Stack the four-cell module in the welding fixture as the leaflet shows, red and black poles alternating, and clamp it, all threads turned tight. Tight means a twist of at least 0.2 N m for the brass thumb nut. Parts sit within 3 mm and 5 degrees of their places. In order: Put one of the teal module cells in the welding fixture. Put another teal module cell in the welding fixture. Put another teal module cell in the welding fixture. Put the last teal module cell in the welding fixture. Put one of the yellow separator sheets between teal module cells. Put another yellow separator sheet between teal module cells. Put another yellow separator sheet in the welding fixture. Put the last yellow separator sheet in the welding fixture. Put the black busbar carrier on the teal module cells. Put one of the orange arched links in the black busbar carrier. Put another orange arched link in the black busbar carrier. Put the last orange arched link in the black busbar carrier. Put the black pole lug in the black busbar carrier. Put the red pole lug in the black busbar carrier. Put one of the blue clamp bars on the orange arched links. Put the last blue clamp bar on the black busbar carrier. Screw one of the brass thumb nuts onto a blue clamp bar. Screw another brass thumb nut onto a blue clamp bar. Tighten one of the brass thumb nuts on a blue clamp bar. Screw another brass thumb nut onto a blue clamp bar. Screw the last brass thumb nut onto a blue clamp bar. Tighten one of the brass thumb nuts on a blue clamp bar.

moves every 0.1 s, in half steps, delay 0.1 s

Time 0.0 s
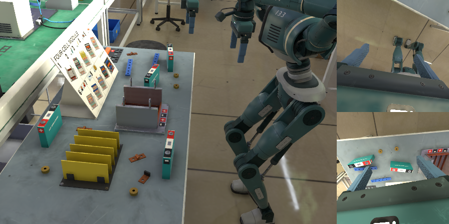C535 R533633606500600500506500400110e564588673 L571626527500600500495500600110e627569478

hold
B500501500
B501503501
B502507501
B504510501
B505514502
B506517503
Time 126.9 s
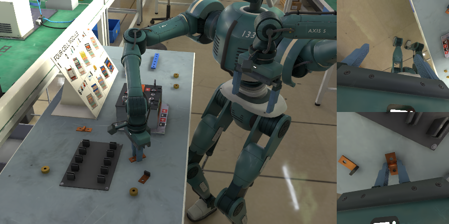C535 R485706476500600500448500586021e478626546 L568626450500600499436500577110e643569443

R499412504500498500500
R497388510501496498500e486434520 Le500500500
R496376520501490498500
R492378535502484501500
R485388552502474501500
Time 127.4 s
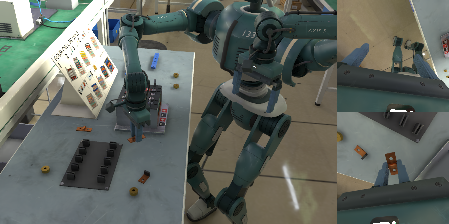C535 R484686478500600500447500585021e475612551 L568626450500600500436500577110e643569443

R479402571501466498500
R473432598501454498500
R468464614500444500500
R466488622502440501500
R466498622502442501500
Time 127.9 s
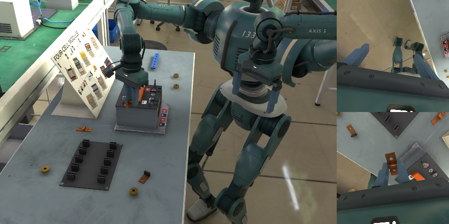C535 R478661499499600499420500560021e468602574 L568626450500600500436500577110e643569443

R469506612503446500500e499508614
R472510599503452500500
R479520579503462500500
R484530560500472500500
R489532535500482500500
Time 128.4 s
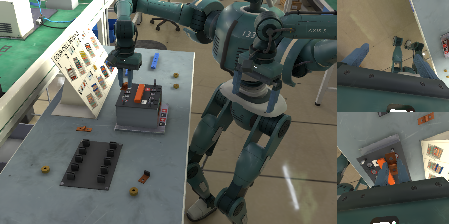C535 R471662527499600500402499519021e468605601 L568626450500600500436500577110e643569443

R494528516500492500500
R499518504
hold
R500500500500500500500
hold
R500500500
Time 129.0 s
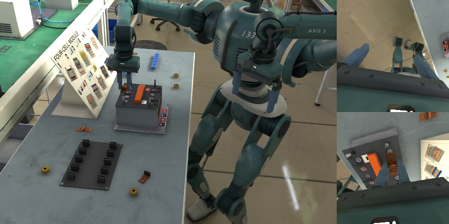C535 R470668531500600500400500510021e469608606 L568626450500600499436500577110e643569443

R503502500501498498500
R507506498
R505506497
R501504498
R500506500498498499500
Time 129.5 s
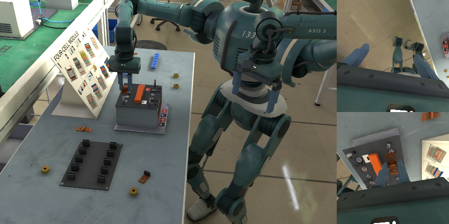C535 R471669531500600500400500509021e468608606 L568626450500600499436500577110e643569443

R500510500
R500512500500500500500
R500512500
R500512500
R500512500
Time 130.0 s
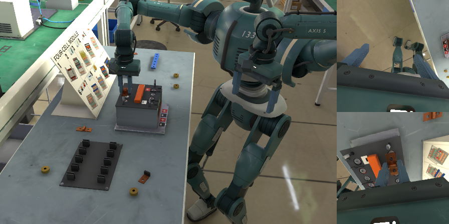C535 R471672531501600500400501508021e468609606 L568626450500600499436500577110e643569443

R500512500
R500510500
R500510500
R500512500
R500512500
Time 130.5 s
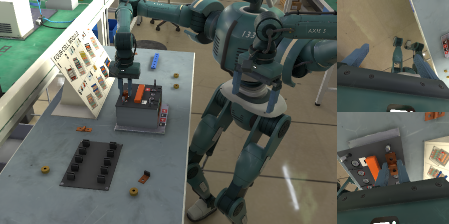C535 R471675531501600500400501508021e468610605 L568626450500600499436500577110e643569443

R500512500
R500512500
R500512500
R500510500
R500508500
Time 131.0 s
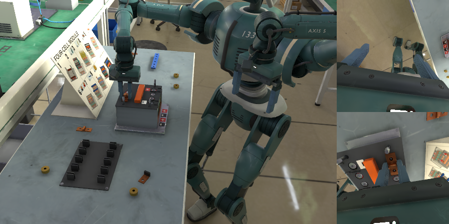C535 R471678531501600500400501508021e468612605 L568626450500600499436500577110e643569443

hold
hold
R500502500500500500512
hold
hold
hold
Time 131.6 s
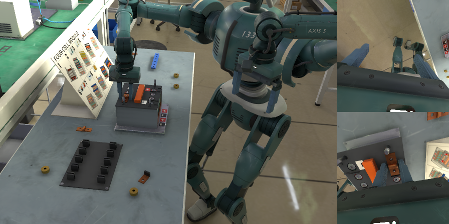C535 R471679531501600500400501509033e468612605 L568626450500600499436500577110e643569443

R500494500
R500474500
R500448500500500500505e503474505
R500424503
R500414516500502500500
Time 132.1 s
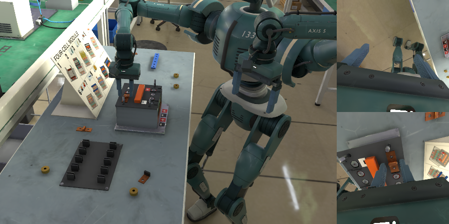C535 R471674531501600500400501508036e468610605 L568626450500600500436500577110e643569443

R497428550500510500500
R495450584500516500500
R493472609500522500500
R492488621500524500500
R493498627502524501500
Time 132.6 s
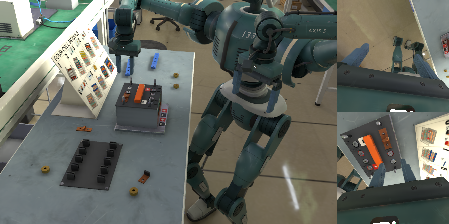C535 R470657547500600499402500519038e474607621 L568626450500600500436500577110e643570443

R493500627503524500500
R493502627503526500500
R492502629501526498500
R493500630500526500500
R493500627502524501500
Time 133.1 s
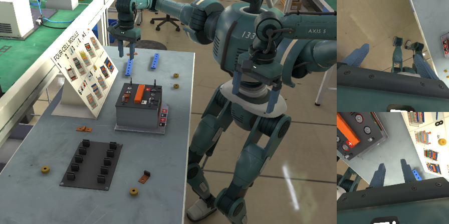C535 R468657580500600499409500541038e495618648 L568626450500600500436500577110e643570443

R493502627503524500500e591522547
R493502627501524498500e593496541
R493502627501524498500e591468537
R493502627502524501500e585454529
R493498627502524501500e577450517
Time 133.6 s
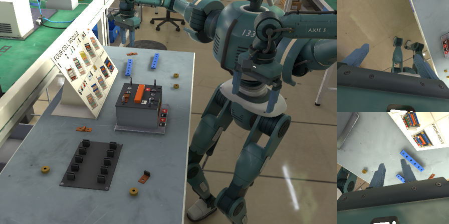C535 R466657613501600499420501560038e520620661 L568626450500600499436500577110e642569443

R491496626502524501500e565464513
R493500627502526501500
R491502626502526501500
R494502625500524500500
R493502624500524500500e510498501
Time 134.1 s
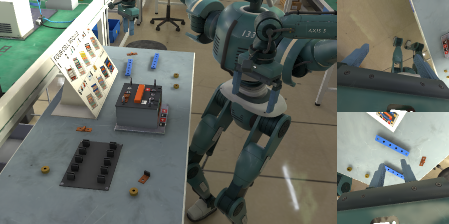C535 R464657643500600499434500575038e536612665 L568626450500600499436500577110e642569443

R494506625501524498500e500504500
R494516623503524500500e487506500
R492532619502524501500e480506499
R493552609500522500500e474510497
R492578582500516500500e474522497
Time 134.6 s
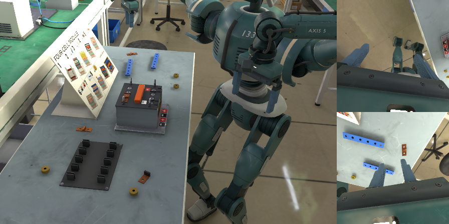C535 R462660679500600499454500589038e535613665 L568626450500600500436500577110e643569443

R494600555503510500500e478532498 Le498500499
R495608525e487534497
R498608506e493534496
R497592497
R497574497
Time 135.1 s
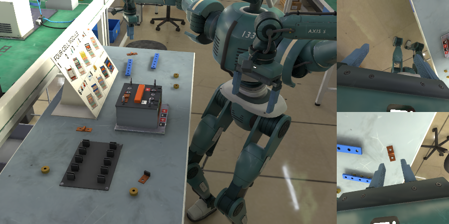C535 R461682692500600500462500592038e529620664 L568626450500600500436500577110e643570443

R498552499
R498534499
R500516500
hold
hold
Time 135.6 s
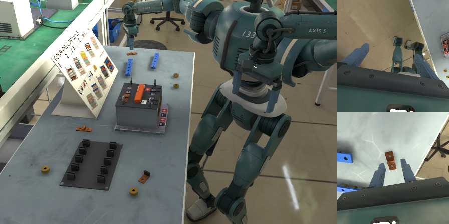C535 R461698692500600500461500592038e527624663 L568626450500600500436500577110e643570443

R500500500500502500500
hold
R504508498
R511520496
R514528496
R508532496
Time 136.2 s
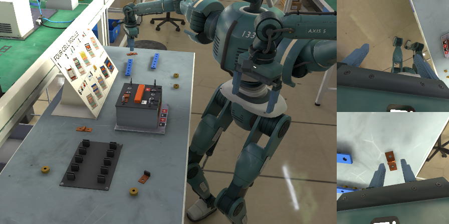C535 R462700691500600500462500593038e528624663 L568626450500600500436500577110e642570443

R504528498e503516497
R501522498500502500462
R500514500
R500506500500500500500
hold
